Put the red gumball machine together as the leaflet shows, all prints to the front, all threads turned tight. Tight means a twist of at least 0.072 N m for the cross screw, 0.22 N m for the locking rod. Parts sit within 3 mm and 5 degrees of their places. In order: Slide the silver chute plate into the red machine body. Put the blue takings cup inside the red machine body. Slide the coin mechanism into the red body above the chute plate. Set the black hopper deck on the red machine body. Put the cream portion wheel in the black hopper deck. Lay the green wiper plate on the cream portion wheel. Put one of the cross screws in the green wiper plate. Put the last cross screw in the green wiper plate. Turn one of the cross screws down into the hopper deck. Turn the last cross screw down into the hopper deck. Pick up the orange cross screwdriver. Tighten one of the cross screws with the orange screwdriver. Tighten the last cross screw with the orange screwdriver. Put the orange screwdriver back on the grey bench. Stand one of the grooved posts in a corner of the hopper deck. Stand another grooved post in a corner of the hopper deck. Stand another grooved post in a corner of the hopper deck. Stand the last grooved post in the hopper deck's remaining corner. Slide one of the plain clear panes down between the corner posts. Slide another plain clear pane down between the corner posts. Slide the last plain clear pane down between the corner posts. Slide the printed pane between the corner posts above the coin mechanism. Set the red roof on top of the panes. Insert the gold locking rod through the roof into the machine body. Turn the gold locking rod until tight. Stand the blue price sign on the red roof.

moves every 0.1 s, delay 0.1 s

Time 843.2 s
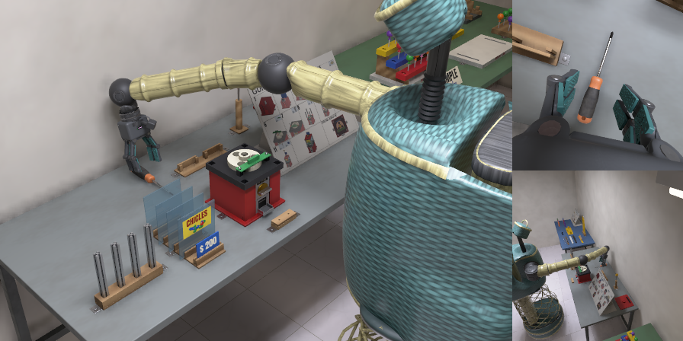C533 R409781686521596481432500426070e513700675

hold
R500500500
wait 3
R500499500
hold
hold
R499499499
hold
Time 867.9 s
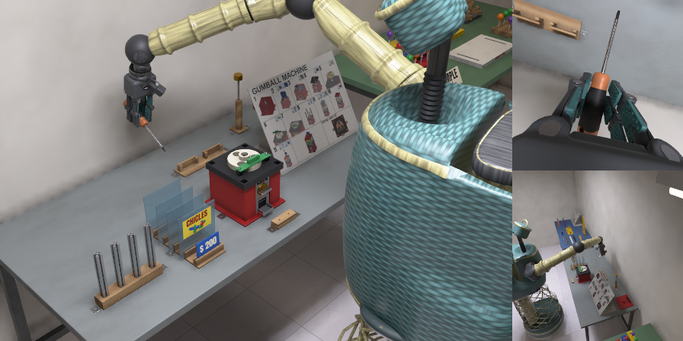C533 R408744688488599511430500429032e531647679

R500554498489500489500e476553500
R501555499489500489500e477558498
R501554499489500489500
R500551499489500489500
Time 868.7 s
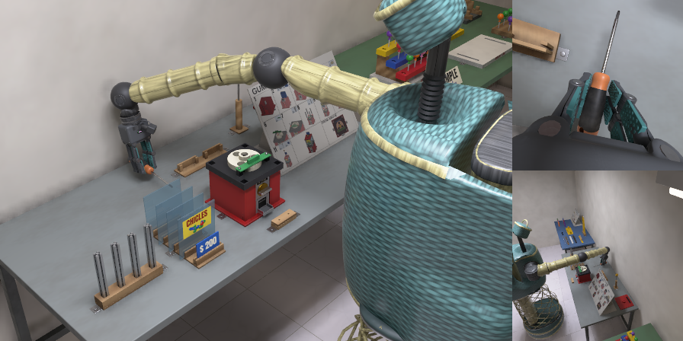C533 R408786688518596481430499429032e510694671

R500514499
R500508500
R500502500
R500499500
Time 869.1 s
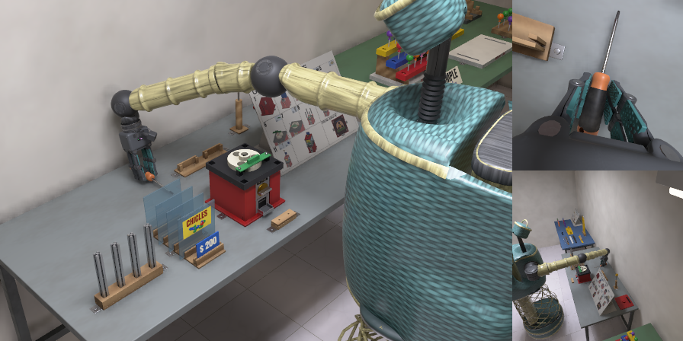C533 R408792688519596481430500429032e508700669

hold
R500500500500500499518
hold
hold
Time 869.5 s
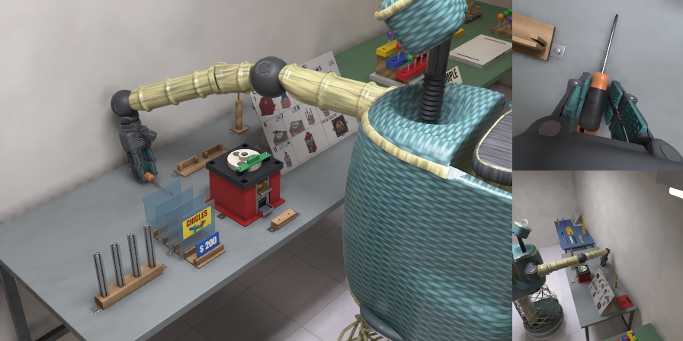C533 R408792688519596481430500429042e508700669

hold
R501497500
R500488500
R500478498500500500490
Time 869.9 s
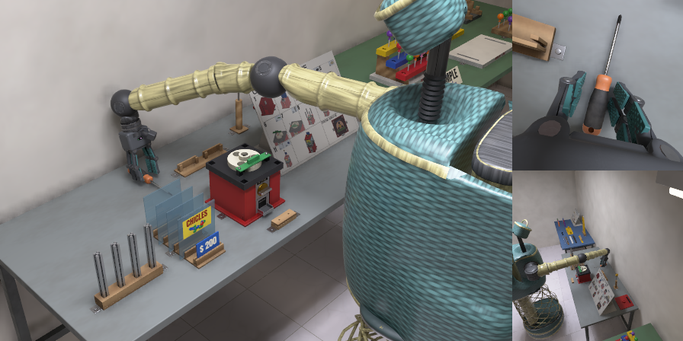C533 R408791688520596481430500429050e508700669

R502471491500500501500
R504468482501500501500e512467514
R507470470502500501500
R508473459502500502500
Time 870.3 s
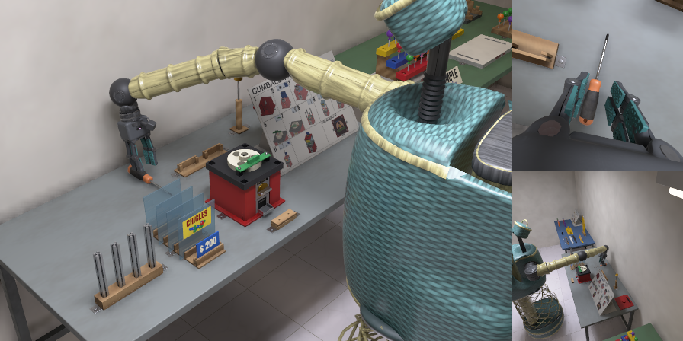C533 R409778682519597482430501429040e511689672

R509474454502500503500
R510474452501500503500
R510474453501500502500
R510474453502500502500
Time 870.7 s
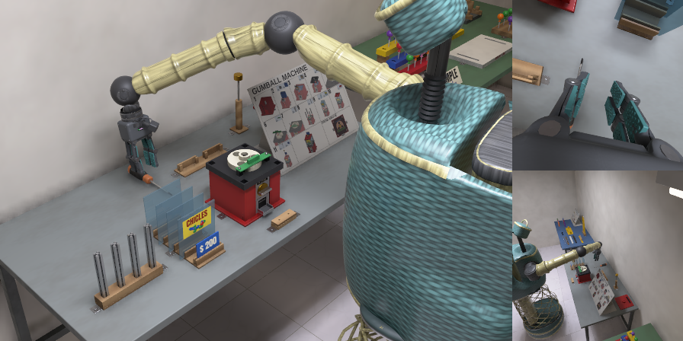C533 R413767662514598486430500429040e517670675

R509475452502500502500e506469493
R509475452502500502500e505472492
R510478451502500502500
R510481450502500502500
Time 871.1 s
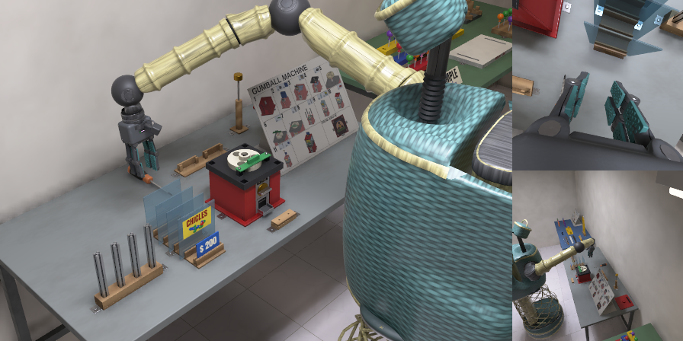C533 R417756641511599490430500429040e520655672

R510485448502500502500
R510489448501500502500
R511492448501500502500
R511494447502500502500e495482477
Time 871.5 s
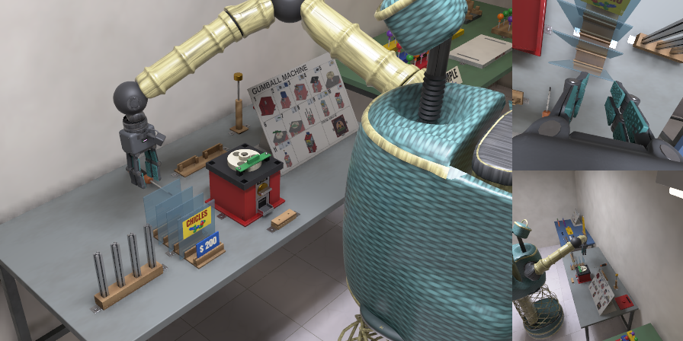C533 R422750618507600493430500429040e519643664

R510494447502500503500e494483475
R510495447502500503500e493483473
R511496448502499502500e492483470
R511498448502499502500e491486468
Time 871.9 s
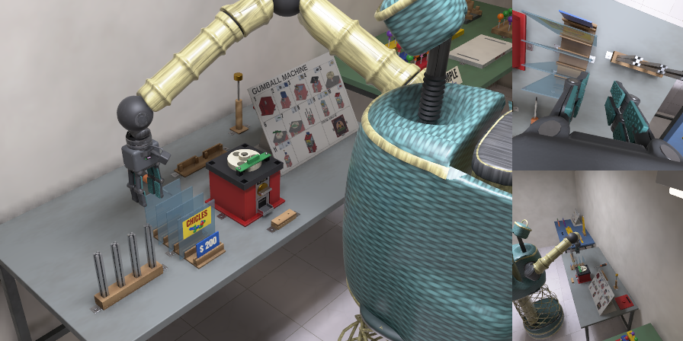C533 R427748594503600497430500429040e517635653

R509499453502500502500e492488471
R508500462501500502500
R505503476
R503507488500500500500
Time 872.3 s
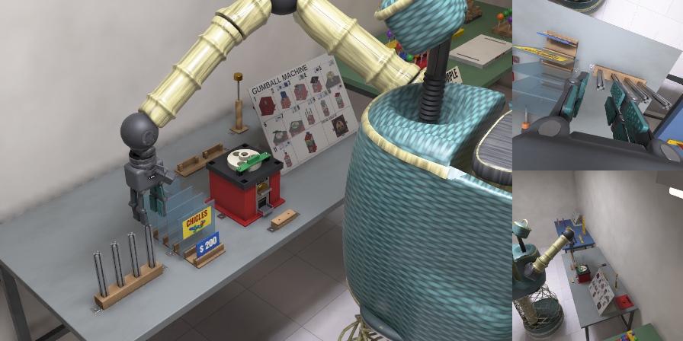C533 R430748575500600500430500428040e513629639

hold
R500501499
hold
R500500500
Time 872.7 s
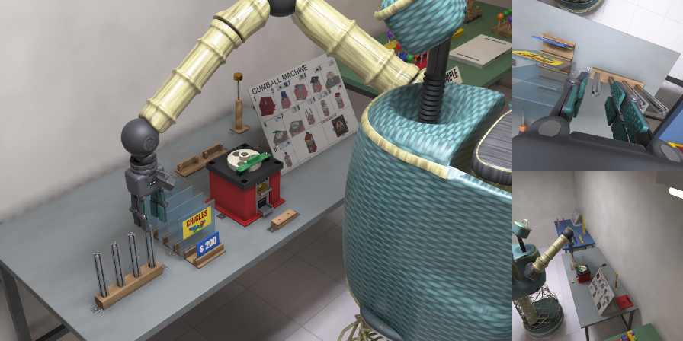C533 R431750573500600500430500428040e512629637

hold
hold
hold
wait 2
R500507500500500500488
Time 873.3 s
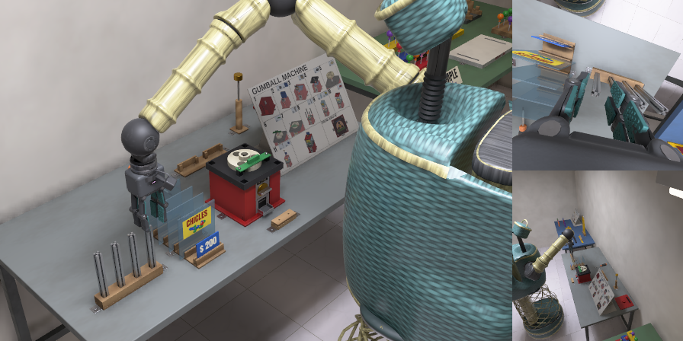C533 R431750574500600500430500428040e512629637

R500515499
R500520499
R500520500
R500516500
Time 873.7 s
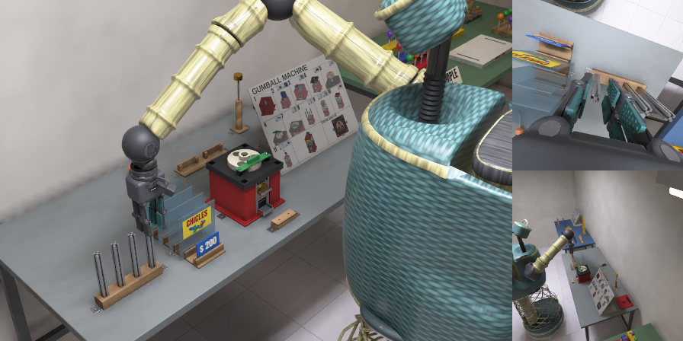C533 R431756573500600500430500428028e510632636

R500511500
R500505500
hold
R501499499500500501472
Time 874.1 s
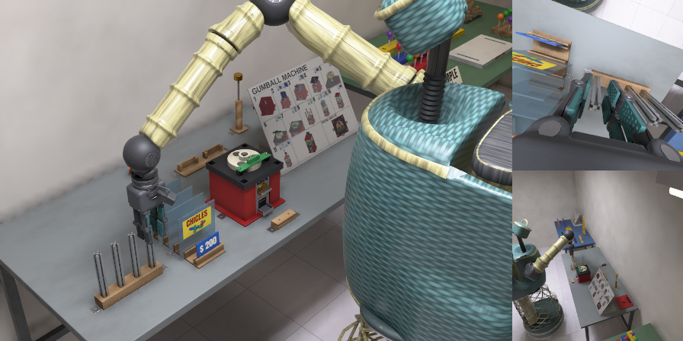C533 R431761573500600500430500428028e508635636

hold
R500500500
hold
hold
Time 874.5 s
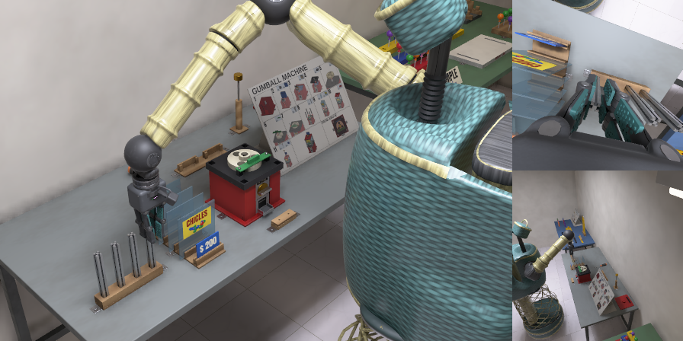C533 R431761573499600500430500428015e508634636

hold
R500490500
R500477500
R500463500e512485504
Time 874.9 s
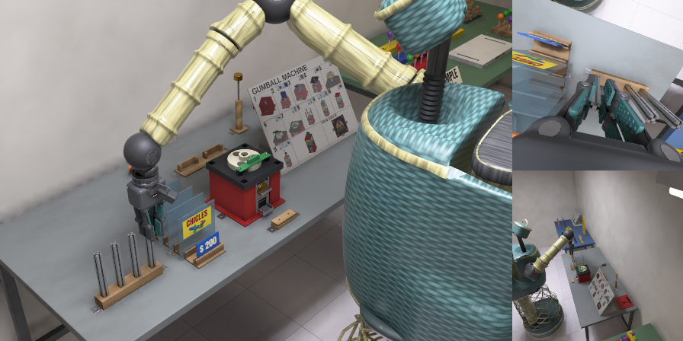C533 R431758573499600500430499428015e509633636

R500454500e515482505
R500449499e517479504
R500448500e517479503
R501449501e517480503
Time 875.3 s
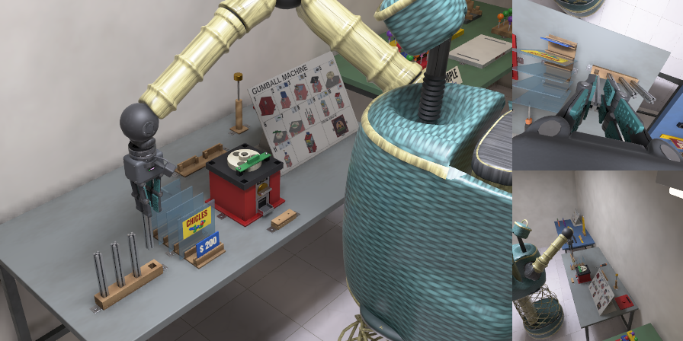C533 R431737573499600500430499428015e516625638

R502450504500501499500e518481504
R507459514500506498500e520483508
R512470525500511497500e522485514
R517482537500515497500e524487520
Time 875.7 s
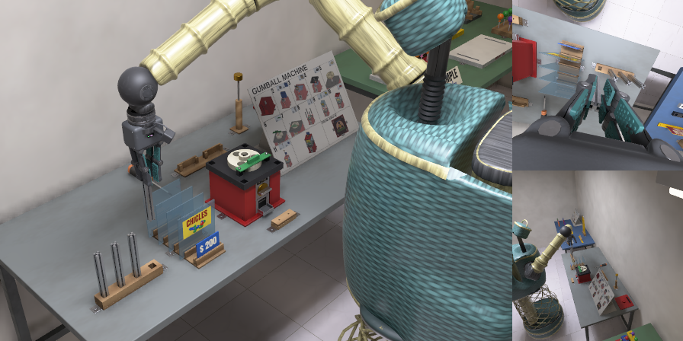C533 R433717578501600500426500433015e524616640

R521491545500518496500
R522495547499519496500
R522497547499519496500
R522497547499519496500
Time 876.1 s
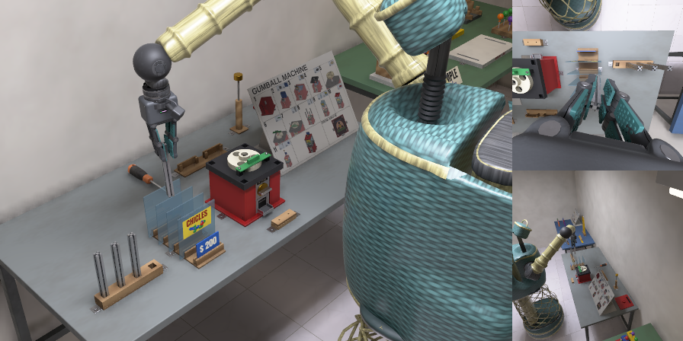C533 R442713597506600498411504455015e536611650

R522497547499518496500
R522497547498518496500e529498527
R522496547498519496500e529499527
R523497548498519496500e530499524
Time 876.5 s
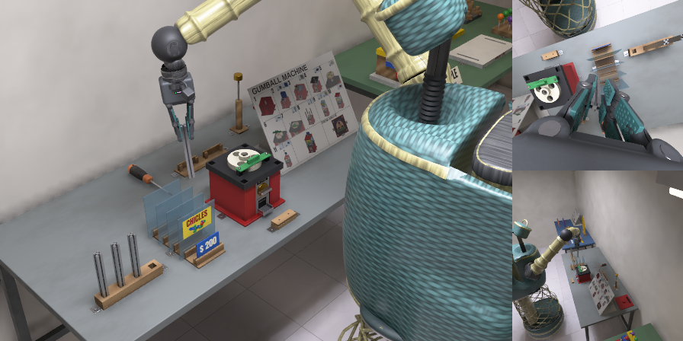C533 R453712621510599491401509485015e552608664

R522497547498518497500e531499522
R522497546498518497500e531501522
R522498547498519497500
R522499547497519497500
